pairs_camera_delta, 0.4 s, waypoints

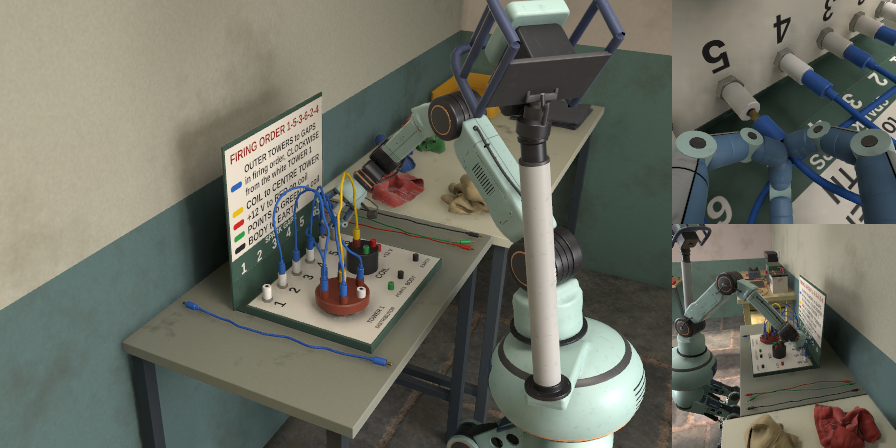R -39 -2 2022, -70 71 7, -61 -55 -56, 2, tips 0 -6 128, 10 3 133, -10 2 133. Base. Camera 1048, 0 -89 -47

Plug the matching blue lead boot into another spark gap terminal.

position x=+2 y=+5 z=+2 rotation rx=-0.1 ry=+0.1 rz=+0.0 grip=-2 thumb thumb_x=+0 thumb_y=+6 thumb_z=-3 index index_x=-18 index_y=-8 index_z=-15 middle middle_x=+18 middle_y=-7 middle_z=-15 | base forward=+0 left=+0 turn_left=+0.0
